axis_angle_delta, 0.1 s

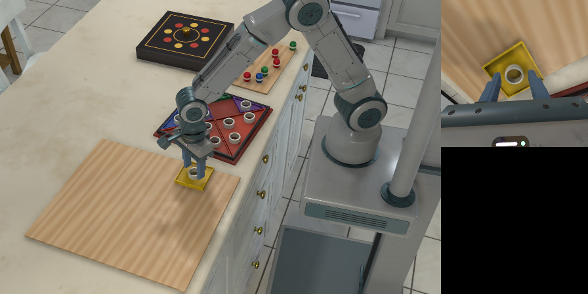R 465 214 39, 0 1 -100, 83 -56 0, 47. Base. Camera 142 1175 1096, 18 -70 -69, -97 -25 0

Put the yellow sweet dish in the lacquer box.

position: 0.0 0.0 -0.9
